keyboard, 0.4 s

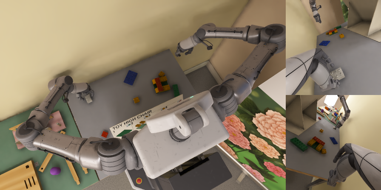R 296 1200 688, 0 100 1, -97 0 -23, 15, tips 16 29 122, 18 73 123, 7 47 80, -11 43 71. L -303 1299 431, 10 98 -18, -88 0 -47, 28, tips 14 -20 134, 16 -82 135, 6 -47 80, -11 -43 71. Base. Camera 1335, 3 94 33, 100 -4 0

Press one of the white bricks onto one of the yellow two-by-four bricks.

R> x1 L> d1 f10 s2
